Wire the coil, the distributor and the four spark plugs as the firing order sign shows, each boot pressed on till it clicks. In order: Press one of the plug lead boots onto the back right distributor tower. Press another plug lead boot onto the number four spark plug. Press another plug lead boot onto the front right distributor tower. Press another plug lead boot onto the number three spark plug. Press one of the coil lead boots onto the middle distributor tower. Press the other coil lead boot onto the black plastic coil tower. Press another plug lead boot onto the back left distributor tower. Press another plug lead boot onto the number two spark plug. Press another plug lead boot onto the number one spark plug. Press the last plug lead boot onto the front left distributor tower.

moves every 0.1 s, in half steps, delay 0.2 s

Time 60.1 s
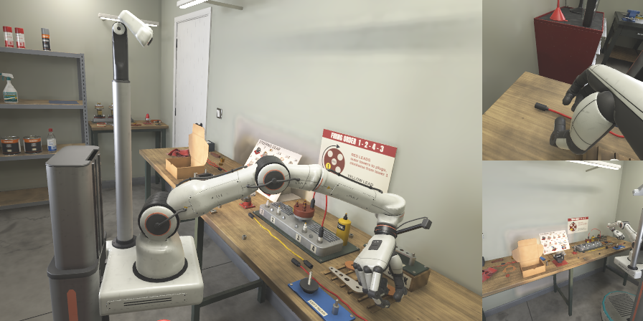C516 R623653432525588459415499447017t524540655i524594656m509562606r486557594l470555584e533574471

hold
R497508488502502500500
R497520474
R499538452500502500500
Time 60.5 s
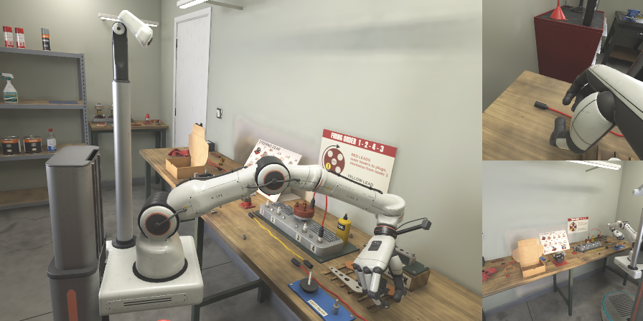C516 R623653431525588460415500447017t524540655i524594656m509562606r486557594l470555584e533574470

R500550440500504500500
R499556436
R498550442500502498500
R497542456
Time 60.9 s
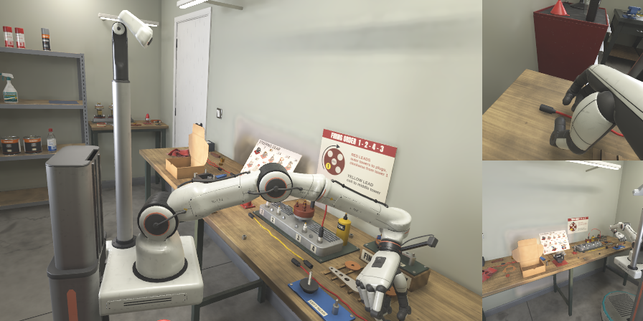C516 R623664419523588460414500449017t524540655i524594656m509562606r486557594l470555584e535579465

R499532474
R501520488
R500512496
R500506498
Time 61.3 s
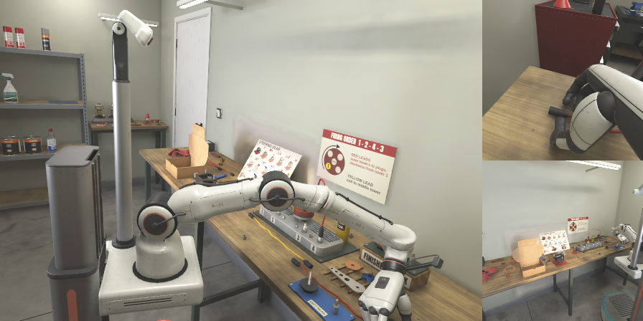C516 R623672413524588459414500450017t524540655i524594656m509562606r486557594l470555584e536583462

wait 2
Ri500500501
Rt500502500i500498501
Rt500504500i500496500
Rt500504500i500496500
Rt500503500i500495500
